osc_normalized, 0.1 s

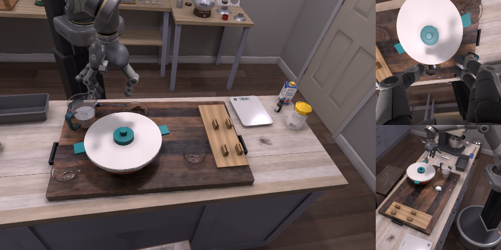R 628 -224 313, 1 0 -100, -74 -67 0, 69, tips 0 -47 176, 30 45 178, 0 46 178, -30 122 160. Base. Camera 1213 -575 852, -41 56 -72, 72 68 12

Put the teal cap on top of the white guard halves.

[-0.027, 0.010, 0.028, 0.000, 0.000, 0.000, 0.08, 0.000, 0.000, 0.000, 0.000, 0.000, 0.000, 0.000, 0.000, 0.000, 0.000, 0.000, 0.000, 0.000, 0.000, 0.000]
